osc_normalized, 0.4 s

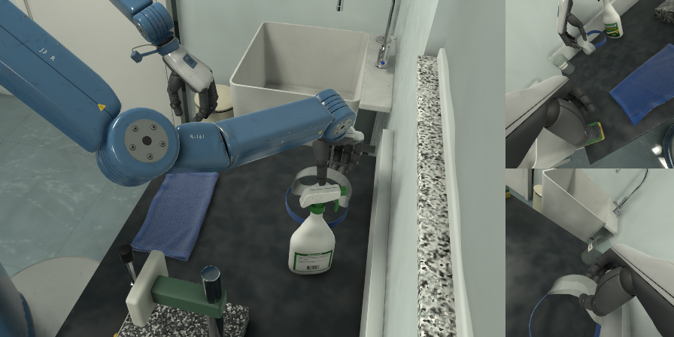R 805 -433 944, -7 -10 -99, 79 60 -12, 35, tips 21 37 176, 30 94 179, 6 94 177, -18 87 173, -39 91 155. L 584 -52 983, -12 12 -99, -68 71 17, 36, tips 22 -38 177, 30 -95 178, 6 -95 178, -18 -95 173, -39 -98 155. Camera 184 -1111 1775, 37 64 -67, 86 -51 0

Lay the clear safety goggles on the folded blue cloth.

[-0.167, 0.118, 0.012, 0.001, -0.002, 0.009, 0.70, 0.000, 0.000, 0.000, 0.000, 0.000, 0.000, 0.000, 0.000, 0.000, 0.000, 0.000, 0.000, 0.000, 0.000, 0.000, 0.002, -0.001, 0.000, 0.000, 0.000, 0.000, 0.47, 0.000, 0.000, 0.000, 0.000, 0.000, 0.000, 0.000, 0.000, 0.000, 0.000, 0.000, 0.000, 0.000, 0.000, 0.000]
